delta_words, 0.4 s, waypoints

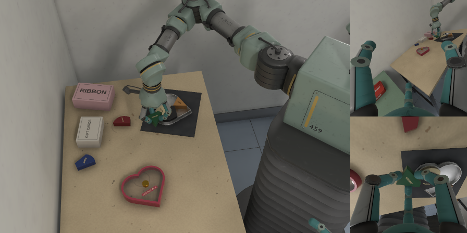R -89 1068 875, -1 100 0, 67 0 74, 31, tips 0 -24 145, 21 11 145, -20 11 145. L 260 853 304, -84 7 54, 53 -12 84, 142, tips 0 82 147, 71 -41 147, -71 -41 147. Base. Camera 1139, -1 77 63, 100 1 0

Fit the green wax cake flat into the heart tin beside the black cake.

R right 92 down 3 away 64 cw 31 close 15t500504498i491498497m508496497 L right 0 B500500500
